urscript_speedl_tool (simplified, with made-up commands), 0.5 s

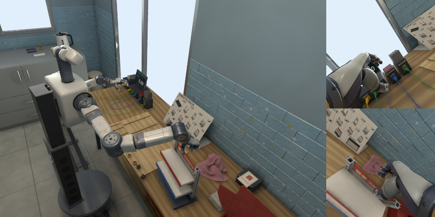R 189 865 852, -2 100 -1, 80 2 60, 44, tips 15 17 124, 23 77 125, 6 76 125, -10 40 66, -22 39 59. L -302 985 1717, 60 79 11, -76 61 -24, 70, tips 15 -5 125, 24 -89 126, 7 -89 125, -10 -40 66, -22 -39 60. Base. Camera 1176, 3 57 82, 100 -6 0

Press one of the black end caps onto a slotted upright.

right: speedl(in_tool([0.000, 0.000, 0.000, 0.00, 0.00, 0.00]), a=5)
right: rq_move(138)
right: set_thumb([0.000, 0.000, 0.000])
right: set_index([0.000, 0.000, 0.000])
right: set_middle([0.000, 0.000, 0.000])
right: set_ring([0.000, 0.000, 0.000])
right: set_little([0.000, 0.000, 0.000])
left: speedl(in_tool([0.000, 0.000, 0.000, 0.00, 0.00, 0.00]), a=5)
left: rq_move(70)
left: set_thumb([0.000, 0.000, 0.000])
left: set_index([0.000, 0.000, 0.000])
left: set_middle([0.000, 0.000, 0.000])
left: set_ring([0.000, 0.000, 0.000])
left: set_little([0.000, 0.000, 0.000])
set_base([-0.003, -0.021, 0.105])
